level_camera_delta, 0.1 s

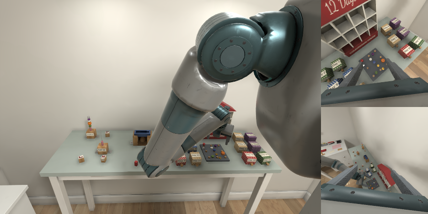R 458 64 752, -69 65 32, 52 13 85, 128. L 338 538 734, 27 84 47, 87 0 -49, 89. Base. Camera 662, 2 43 90, 100 -4 0

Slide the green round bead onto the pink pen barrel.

R499500500500500500500 L492524489505520496460 B500500500
